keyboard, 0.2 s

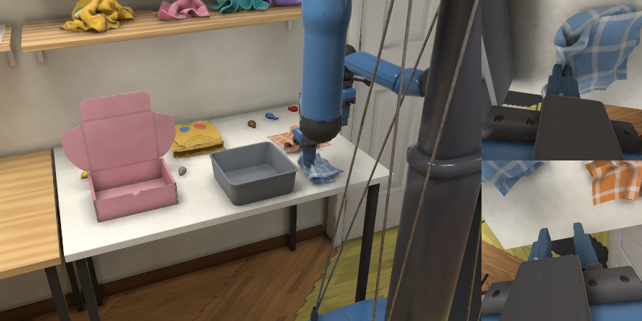R 321 671 1503, 0 100 0, -34 0 94, 33. L 197 749 1347, 0 100 0, 93 0 37, 2. Base. Camera 1584, -1 48 88, 100 3 0

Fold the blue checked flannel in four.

R> s1 L> a2 f1 x2
